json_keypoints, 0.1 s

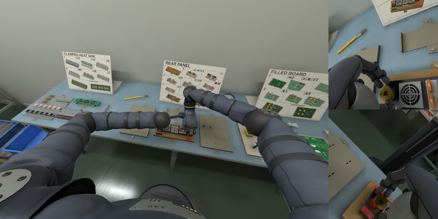R 486 -70 859, 0 0 -100, -98 -22 0, 31, tips 15 24 124, 24 69 125, 6 70 125, -10 40 66, -21 39 60. L 484 111 860, 0 0 -100, -89 -45 0, 31, tips 15 -23 124, 24 -70 125, 6 -70 125, -10 -40 66, -22 -39 60. Base. Camera 127 15 1426, 64 13 -76, 19 -98 0
{"right": {"points": [485.4, -69.6, 979.0, 510.4, -63.9, 859.0, 460.8, -75.2, 859.0], "thumb": [14.7, 23.8, 124.3], "index": [24.3, 69.3, 125.0], "middle": [6.3, 69.9, 125.0], "ring": [-9.8, 40.2, 66.4], "little": [-21.1, 39.0, 59.7]}, "left": {"points": [484.5, 110.3, 980.1, 461.2, 99.3, 860.2, 506.9, 122.4, 860.1], "thumb": [14.7, -23.5, 124.1], "index": [24.0, -69.7, 125.1], "middle": [6.2, -69.6, 125.1], "ring": [-10.3, -40.4, 66.1], "little": [-21.8, -39.3, 59.5]}, "base": [0.0, 0.0, 0.000]}

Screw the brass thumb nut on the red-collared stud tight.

{"right": {"points": [484.4, -69.7, 978.8, 504.8, -64.2, 858.8, 464.3, -75.2, 858.7], "thumb": [14.7, 28.8, 124.3], "index": [23.3, 65.3, 125.0], "middle": [6.3, 65.9, 125.0], "ring": [-9.9, 40.1, 66.0], "little": [-20.9, 38.9, 59.8]}, "left": {"points": [483.7, 110.2, 980.0, 464.5, 100.2, 860.0, 501.9, 121.2, 859.9], "thumb": [14.7, -27.5, 124.1], "index": [24.0, -65.7, 125.1], "middle": [6.2, -64.6, 125.1], "little": [-21.5, -39.4, 59.5]}, "base": [0.0, -0.1, 0.000]}
